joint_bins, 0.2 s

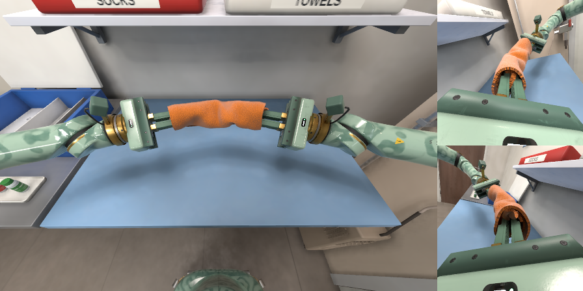R joints 99 66 -99 126 -145 -17 -161, 486 -83 1004, 30 95 0, 79 -25 55, 7. L joints 98 67 -98 127 -146 -16 -161, 484 87 1005, 32 -95 0, -79 -26 -55, 5. Torso joints 202. Base. Head 0 50. Camera 206 0 1230, 64 0 -77, 0 -100 0

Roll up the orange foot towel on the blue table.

137 121 103 115 112 109 144 13 141 121 99 115 117 109 139 0 128 128 128 128 128 128
